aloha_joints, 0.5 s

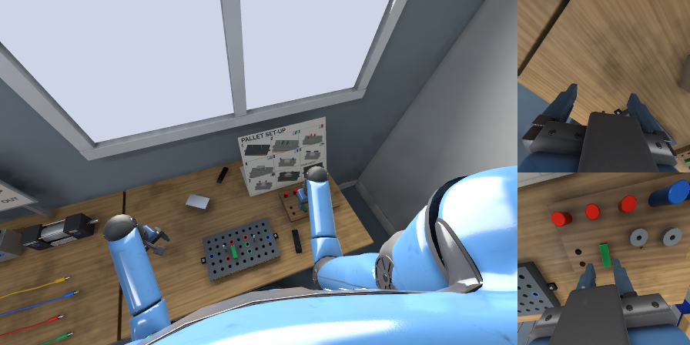R joints 18 3 94 0 -97 -21, 439 -328 66, 0 1 -100, 5 -100 -1, 34. L joints 13 -4 112 0 -108 26, 397 289 124, 0 0 -100, 64 -77 0, 94. Torso joints 845. Base. Camera 100 -20 901, 55 -16 -82, -27 -96 0
[0.232, -0.072, 1.955, 0.003, -1.883, 0.462, 1.00, 0.307, 0.056, 1.634, 0.005, -1.695, -0.359, 0.37, 0.845, 0.000, 0.000, 0.000]

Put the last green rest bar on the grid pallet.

[0.231, -0.071, 1.955, 0.002, -1.883, 0.463, 1.00, 0.314, 0.062, 1.622, -0.001, -1.685, -0.365, 0.37, 0.845, 0.000, 0.000, 0.000]
